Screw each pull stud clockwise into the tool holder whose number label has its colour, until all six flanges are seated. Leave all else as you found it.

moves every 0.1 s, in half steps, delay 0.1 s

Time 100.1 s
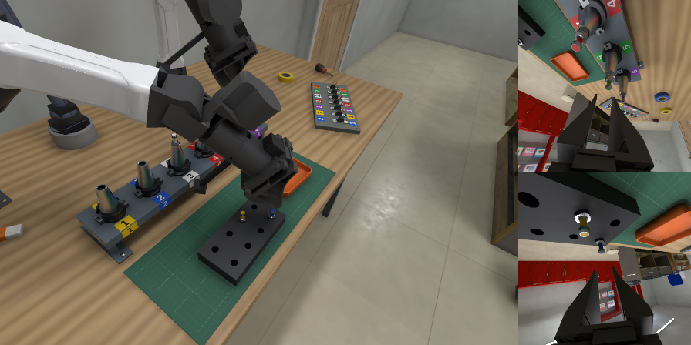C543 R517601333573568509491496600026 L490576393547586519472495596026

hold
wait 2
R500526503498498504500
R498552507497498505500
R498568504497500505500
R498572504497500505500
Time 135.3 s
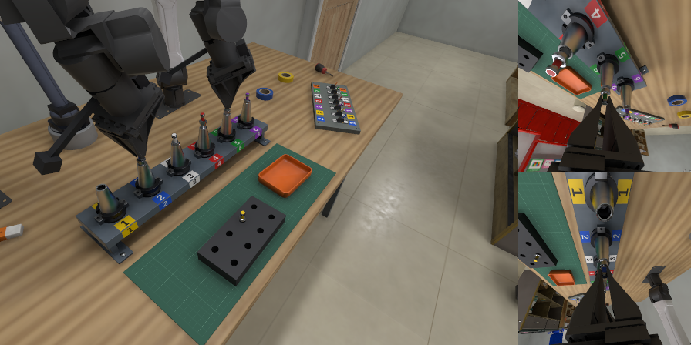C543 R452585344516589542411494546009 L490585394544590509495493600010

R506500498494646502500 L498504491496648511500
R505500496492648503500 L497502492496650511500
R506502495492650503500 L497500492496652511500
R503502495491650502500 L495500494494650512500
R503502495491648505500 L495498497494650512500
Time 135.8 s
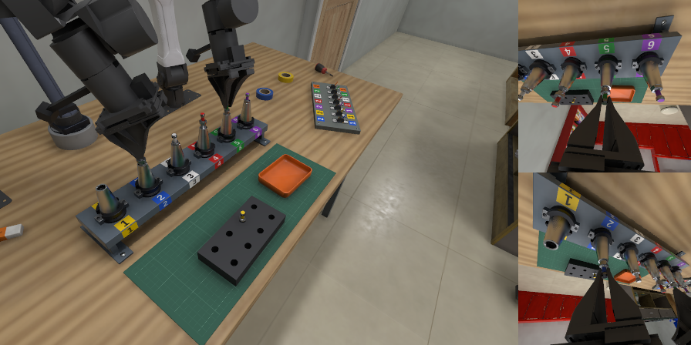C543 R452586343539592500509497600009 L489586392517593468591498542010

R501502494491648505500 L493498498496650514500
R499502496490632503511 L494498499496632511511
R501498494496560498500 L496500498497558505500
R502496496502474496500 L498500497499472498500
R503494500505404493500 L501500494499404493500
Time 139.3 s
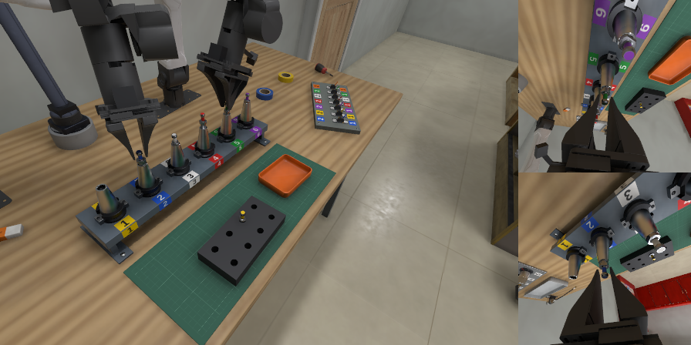C543 R452586341517592466587503550020 L487586392476592469586505449020

R502494503508384491500 L503500498501386489500
R501490502507364489500 L502498499500364487500
R504490499506354488500 L503496498497354487500
R504492502506350488500 L504496499497350487500
R502496503508350491500 L507496499497350487500
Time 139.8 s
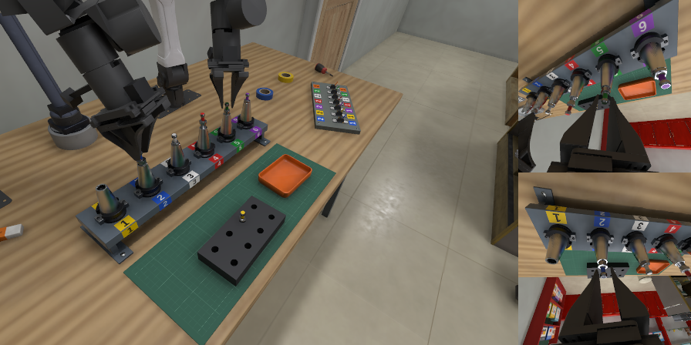C543 R452586342539592502505496600020 L489586392519593468589498545020

R501500504508352494500 L506496501500352487500
R501498504508354491500 L507496502499352486500
R501498504509356493500 L505496503500354487500
R504496505511364491500 L506494501499362486500
R502498503509386493479 L506494501500384487480
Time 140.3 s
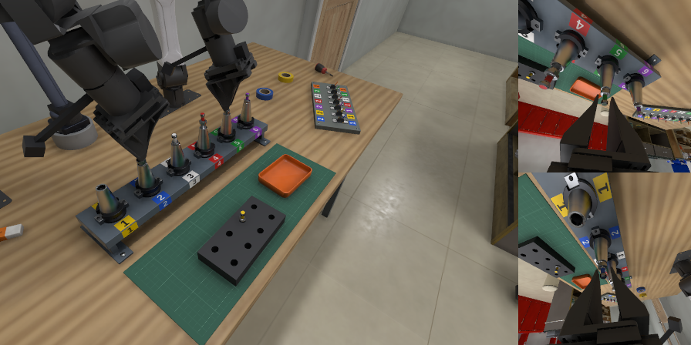C543 R451585343521590538420493559020 L489585393543590501511493599020

R501496504505450493500 L504496502499448493500
R499496506502520499500 L503500500498518501500
R501496502497582502500 L502504499499582506500
R503498500494620502500 L499504493496622508500
R504498499494640502500 L499504493496640511500
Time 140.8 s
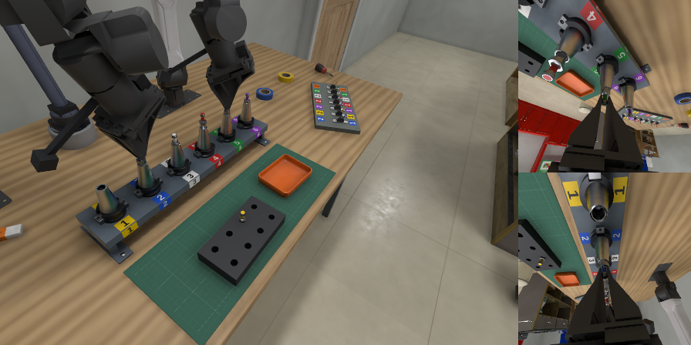C543 R452585344519589540416494554009 L490585394543590505504493600010

R503498498494648502500 L498504491496648511500
R505500496492648503500 L497502492496650511500
R502500496491650505500 L497498492496652511500
R501500494492648503500 L495498494493650511500
R501500494491648505500 L495496494494648512500
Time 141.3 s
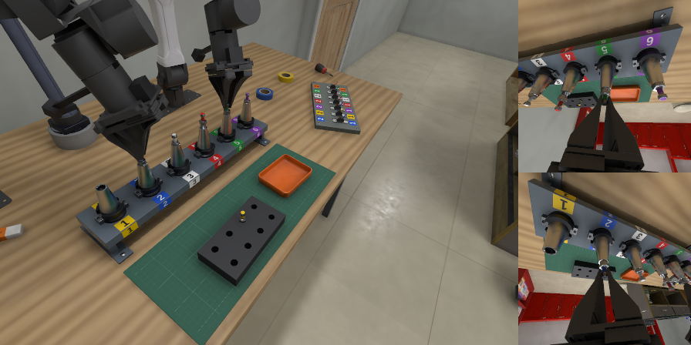C543 R452586343539592499509497600009 L489586393517593468591498542010

R498500494491648505500 L495496497494648512500
R498498494491634505511 L493496498496634511511
R499496496497558500500 L495496497497560505500
R503494498502474496500 L499500496498474497500
R504494502505404493500 L503500495499404493500
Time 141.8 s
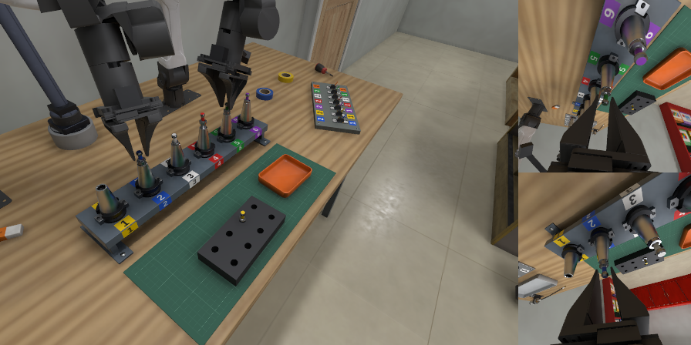C543 R452586341523592469579501561020 L487586392482593467592504462021

R502494503505370491500 L506500498498370488500
R501492502507356489500 L503496498498358488500
R503492500506352488500 L504496499497352487500
R502494503507350489500 L506494501497350487500
R501498504507350492500 L506494501499350486500
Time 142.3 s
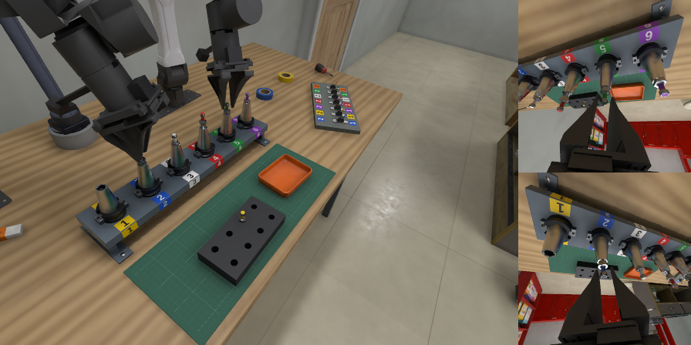C543 R452586343539592506495495600020 L489586392522593470584497554021

R501498504509352493500 L506494501499350486500
R500498503509356493500 L504494502499354486500
R504496505511364491500 L506494501499362486500
R504498505511386491480 L506494501500384487479
R502496506505448493500 L504498502501448494500
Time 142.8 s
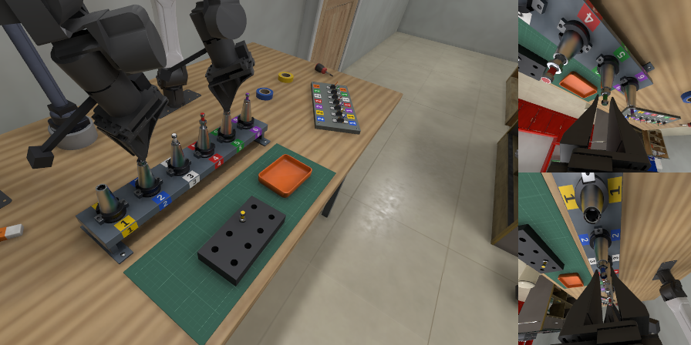C543 R451585343514589543410494543020 L490585393544589509492493599021

R501496504499520498500 L504500502498518501500
R500498503497582502500 L502502499499582506500
R503500500494620502500 L498504494497620510500
R504500499494640502500 L498504491496640511500
R505500496494648502500 L498502491496648511500
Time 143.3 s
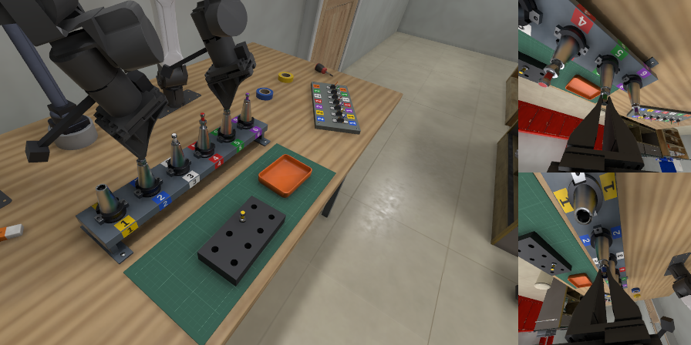C543 R452586344527590535429494570009 L490586393542591496524493597010

R505500496492648503500 L498500491496650511500
R503502495492648506500 L497496492496650511500
R503502495491648505500 L497496492493650511500
R501500494491648505500 L495496494493650511500
R501500494491648505500 L495496497494650512500
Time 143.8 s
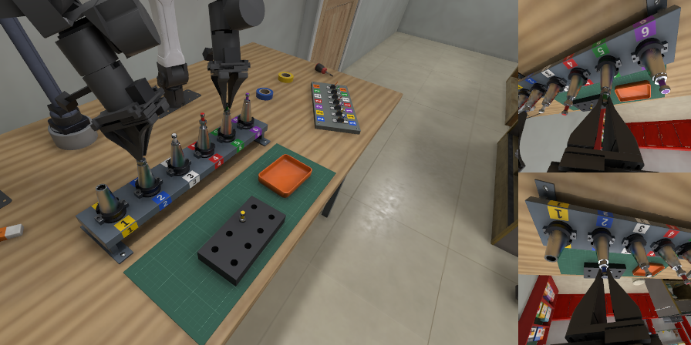C543 R452586342535593486541499591009 L488586392503593464600501510010

R498500494491632502511 L494496499494632512511
R501496494497558500500 L495496497497558505500
R503494498502474496500 L498498497498474497500
R506494501505404493500 L502500493499404493500
R502494503507370492500 L505500496498370488500
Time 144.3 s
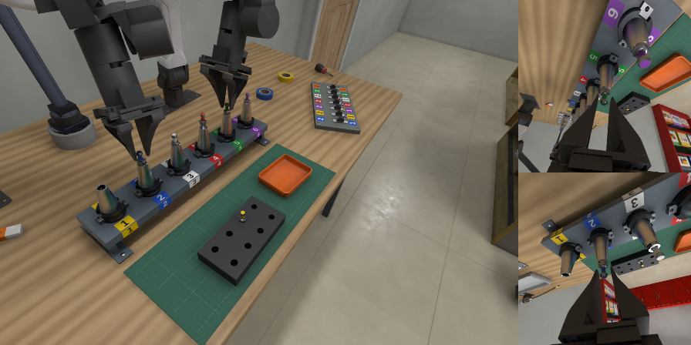C543 R453586342527593473571500571020 L488586392487593465596503474021

R503492500507356489500 L503498498498356488500
R504492502506352488500 L504496499497352487500
R502496503507352489500 L506494501497350487500
R501498504507352492500 L506494501499350486500
R501498504508352491500 L505494503499350486500
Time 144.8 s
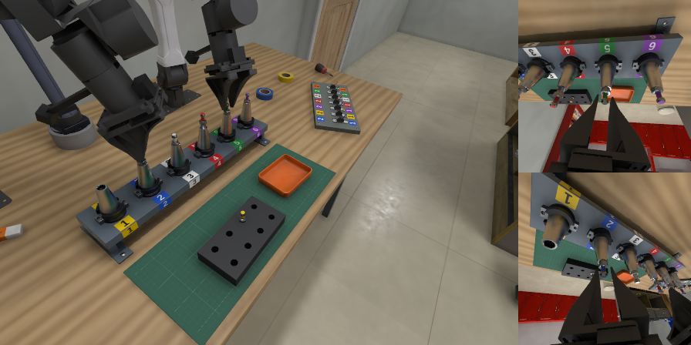C543 R452586343537592516473494596020 L489586392530592476570496571021

R500498503509354493500 L505494503499354486500
R502498503511364491500 L506494501499364486500
R502498503509386493480 L506494501500386487479
R501496504506450495500 L504496502501448494500
R499494506500520497500 L504500502498518501500
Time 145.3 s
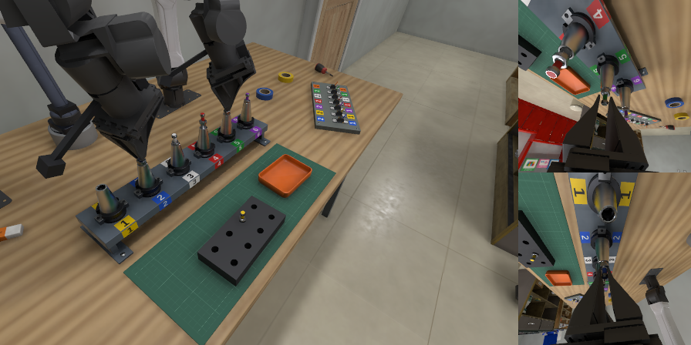C543 R452586343510589545405495531009 L490585393543589515479494597010

R501496504498582501500 L502504499499582506500
R503496500494620502500 L498504494496620508500
R504498499494640502500 L497504492497640510500
R505498496494646502500 L497502492496648511500
R506498495492650503500 L497500492496650511500
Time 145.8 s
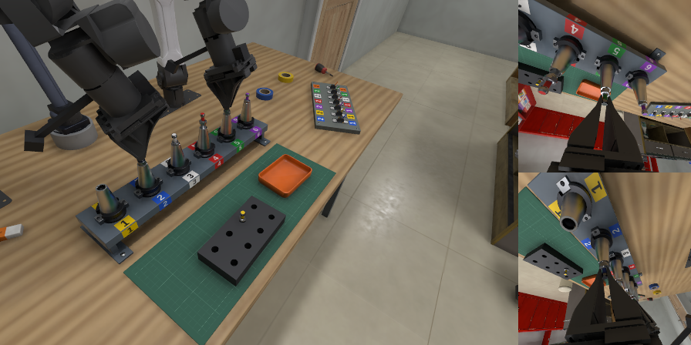C543 R452586343532591527445494584009 L490586393538591487544494589010

R505500493492648503500 L495498494496650511500
R503500495490650503500 L495498494496652511500
R502500493490650503500 L493496495494650512500
R502500493490648503500 L493496498496648514500
R501500494490638503500 L494496499494638512500
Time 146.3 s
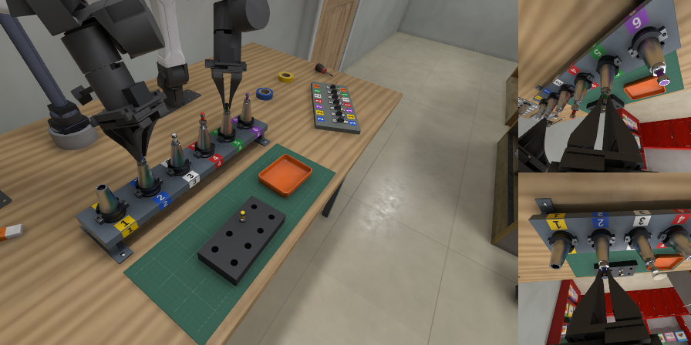C543 R452587342533593481551499586009 L488587392498593464600502498010

R501498494491596502500 L496496498495596509500
R502500496493550501500 L499496498497550505500
hold
hold
R505496496500462497511 L499498496499462498511
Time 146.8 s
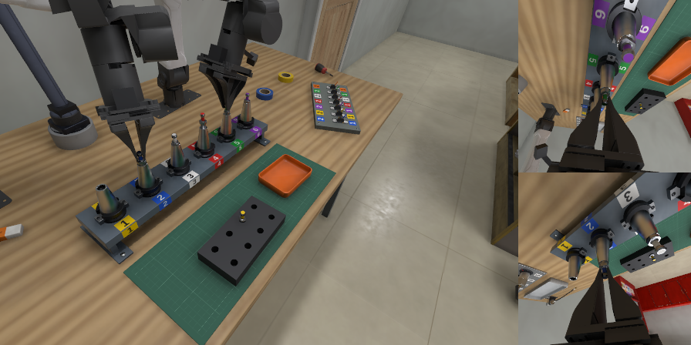C543 R452586342516592466588502548009 L487586393476592470585505447009

R506494495503420495500 L498498494501420494500
R504494499507382492500 L502500496500382490500
R503492498507364489500 L500498497498364488500
R504490499507356487500 L503498498497356487500
R504490502507352487500 L504496499497352487500
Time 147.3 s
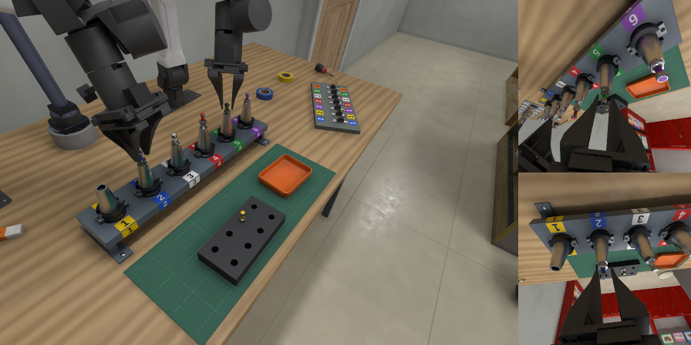C543 R453586342537593493527497596020 L488586392510593465597499524020

R501494504507352489500 L507496499497350487500
R501498504507350492500 L507494502500350487500
R499500506508352491500 L507494502499352486500
R498498504509354493500 L505494503499354486500
R502498503511366491500 L506494501499364486500
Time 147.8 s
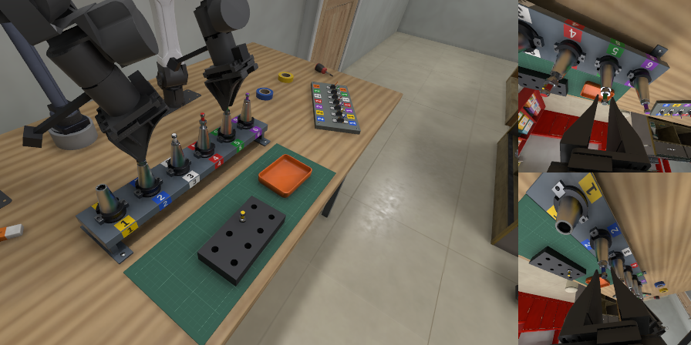C543 R451586343528591532434494575020 L489586393541591492532494595020

R502496503509388493480 L506494501500386487480
R501496504505450493500 L504496502501448494500
R499494506500520497500 L501500502498518501500
R500496503497582502500 L502504499499582506500
R503498500495620504500 L498504494497620510500
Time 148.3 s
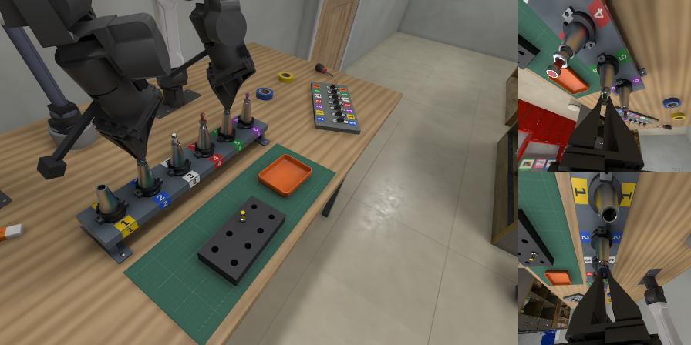C543 R452586343517589542412495547009 L490586394544590508495493600010

R504498499494638502500 L497504492496640511500
R503498498494644502500 L497504492496646511500
R505500496492648503500 L497502492496650511500
R503500495492648503500 L497500492496650511500
R503500495491650502500 L495498494494650512500
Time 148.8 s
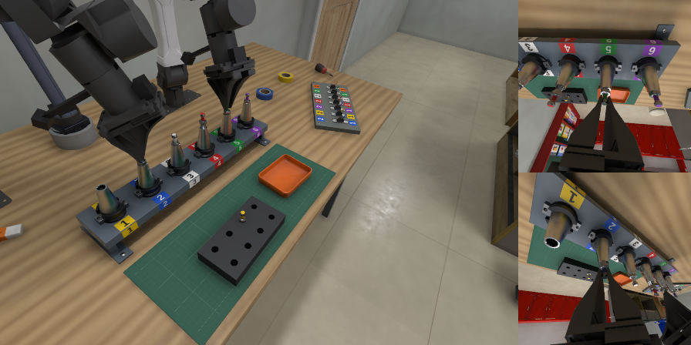C543 R452586343538592509486496599009 L489586393525593473579496561010

R501500494491650505500 L493498495494650512500
R499500493491650505500 L493496498496648514500
R499498493491632505511 L494496499496632511511
R501496494496560501500 L495498497497560505500
R502494496502474496500 L498500497498474497500
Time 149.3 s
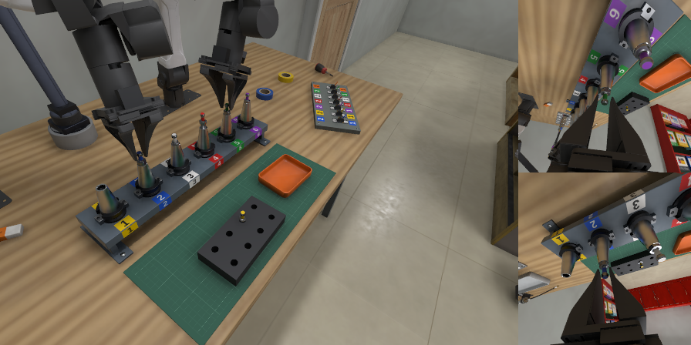C543 R452586342522593469579501562020 L488586392482593467592504462021

R503494500505404493500 L502500496499404493500
R502494503505370491500 L503500498500370490500
R503492500506356488500 L503498498498356488500
R504492502506352488500 L503496498497352487500
R502494503507350489500 L507494499499350486500
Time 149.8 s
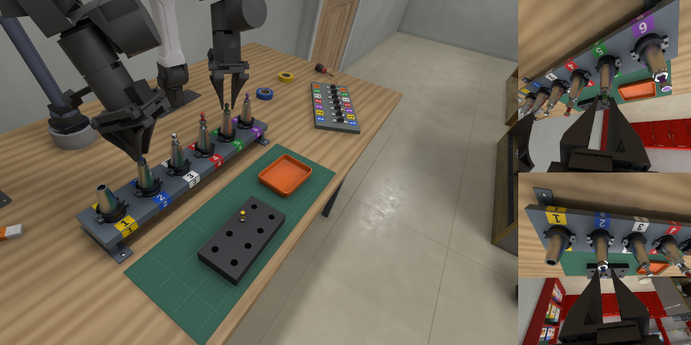C543 R452586342539592497516496599020 L489587392514593466594499534021

R502496503507352492500 L506494501499350486500
R501498504509354493500 L506494501499352486500
R500498503509356493500 L506494501499354486500
R504498505511364491500 L507492499499362486500
R504498505511384491479 L506494501500384487479
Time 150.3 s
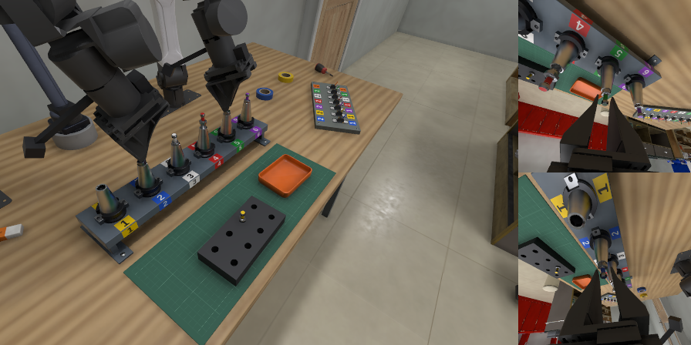C543 R451586343518589541414494551020 L489586393544590506501493600021

R504496505505448493500 L504496502499448493500
R499494506500520500500 L503502500498518501500
R501496502497582502500 L503504498498582507500
R503498498494620502500 L499504493497620510500
R505498496494638502500 L498504491496640511500
